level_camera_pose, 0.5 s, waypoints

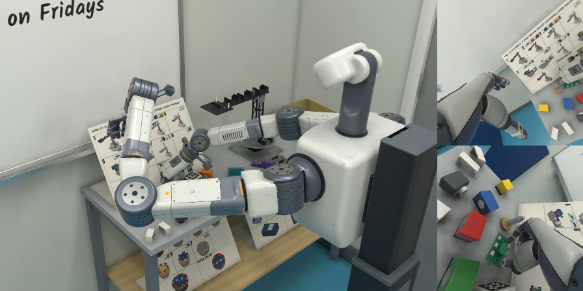R -164 1007 1494, -13 97 23, -88 0 -47, 20, tips 15 21 124, 16 69 125, 6 43 74, -10 40 66, -22 39 59. L -255 707 1303, 0 100 0, 66 0 -75, 96, tips 15 12 123, 21 -106 124, 4 -106 125, -13 -107 122, -28 -104 102. Base. Camera 1039, 1 48 87, 100 -1 0
R459752623487597523412500453020t500500500i500500500m500500500r500500500l500500500 L436677576500600500566500425096t500500500i500500500m500500500r500500500l500500500 B500500500

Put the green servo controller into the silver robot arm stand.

R459755623487597522412499453022t499500500i499502500m500501500l500500501
